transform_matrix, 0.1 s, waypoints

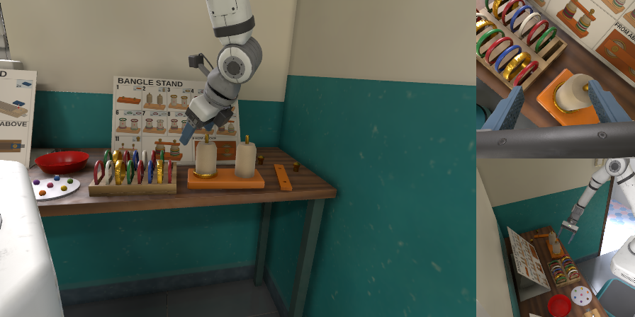R 501 233 158, 2 66 -75, 94 25 25, 77. Base. Camera 164 -291 302, 64 70 -32, 75 -66 7
matrix: -0.354 0.935 0.024 0.501 0.710 0.252 0.658 0.233 0.609 0.250 -0.753 0.158; gripper: 0.077
base: 0.000 0.000 0.000

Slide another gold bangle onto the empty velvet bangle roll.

matrix: -0.492 0.870 0.022 0.482 0.755 0.414 0.508 0.252 0.433 0.267 -0.861 0.150
